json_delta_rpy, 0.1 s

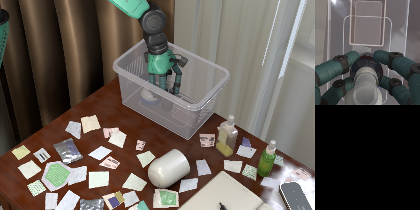R 128 667 67, 17 23 -96, 80 -60 0, 17, tips 18 -17 146, 18 15 146, -18 18 145, -18 -19 146. Camera 1154 497 1014, -71 10 -69, 9 99 5

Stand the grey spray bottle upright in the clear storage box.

{"arm": {"position": {"x": -0.1, "y": 0.1, "z": 0.6}, "thumb": {"thumb_x": 0.0, "thumb_y": -2.6, "thumb_z": 0.5}, "index": {"index_x": -0.5, "index_y": 4.1, "index_z": 1.0}, "middle": {"middle_x": -0.5, "middle_y": 4.1, "middle_z": 1.0}, "ring": {"ring_x": -0.5, "ring_y": -4.6, "ring_z": 1.0}}}
